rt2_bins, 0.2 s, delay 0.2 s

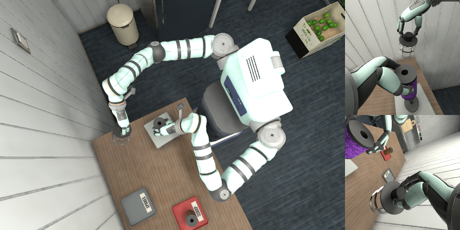R 626 -63 291, 38 13 -92, 1 99 14, 26, tips 13 18 104, 18 57 105, 3 56 106. L 470 -20 235, 16 -53 -83, -96 -27 -1, 50, tips 13 -12 105, 17 -76 107, 4 -73 106. Camera 474 140 1154, -7 -19 -98, -92 40 -1

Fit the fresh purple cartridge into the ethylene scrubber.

0 128 128 128 128 128 128 218 128 126 129 128 129 128 128 129 128 129 128 113 128 128 128 146 128 128 128 128 128 128 128 128 128
